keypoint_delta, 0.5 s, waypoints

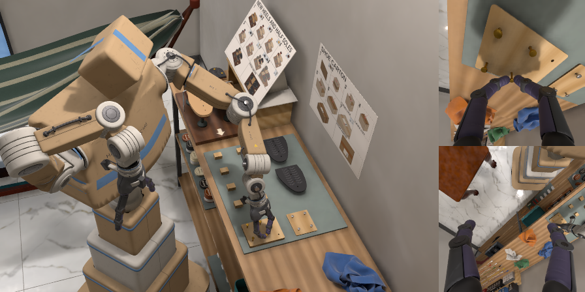R -207 1119 867, 0 100 0, 51 0 86, 126, tips 0 -74 146, 0 74 147. L 188 1574 1103, 24 95 -21, 66 0 75, 6, tips 0 11 146, 0 -11 147. Base. Camera 1619, 1 72 70, 100 -1 0

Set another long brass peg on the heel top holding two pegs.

R500500501500500500500500500t500500500i500500500 L500479500496500497504500505t500495498i500507497 B500500500
